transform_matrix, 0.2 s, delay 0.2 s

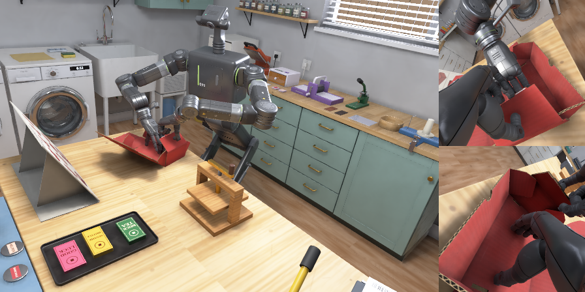R 459 -33 796, 11 1 -99, 2 100 2, 85, tips 15 -5 124, 21 96 125, 4 95 125, -12 97 122, -28 97 106. L 471 60 881, 0 -8 -100, 2 100 -8, 29, tips 15 -17 107, 16 -78 108, 6 -43 74, -10 -40 67, -21 -39 60. Base. Camera 1471 888 1522, -77 -44 -46, -53 84 10
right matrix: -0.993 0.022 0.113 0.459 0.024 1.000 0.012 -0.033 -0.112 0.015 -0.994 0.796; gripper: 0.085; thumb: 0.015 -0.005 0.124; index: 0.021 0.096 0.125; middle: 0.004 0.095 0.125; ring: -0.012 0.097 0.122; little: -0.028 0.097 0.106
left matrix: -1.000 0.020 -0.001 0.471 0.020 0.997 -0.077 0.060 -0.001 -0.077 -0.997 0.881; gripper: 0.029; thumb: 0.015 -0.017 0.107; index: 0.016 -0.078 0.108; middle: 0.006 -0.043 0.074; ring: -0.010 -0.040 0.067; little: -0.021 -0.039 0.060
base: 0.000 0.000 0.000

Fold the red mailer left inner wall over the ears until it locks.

right matrix: -0.994 0.019 0.108 0.458 0.021 1.000 0.013 -0.037 -0.108 0.015 -0.994 0.781; gripper: 0.071; thumb: 0.015 -0.001 0.125; index: 0.021 0.095 0.125; little: -0.027 0.097 0.106
left matrix: -1.000 0.020 -0.004 0.473 0.021 0.992 -0.121 0.064 0.002 -0.121 -0.993 0.887; thumb: 0.015 -0.017 0.106; index: 0.016 -0.078 0.107; ring: -0.010 -0.040 0.066
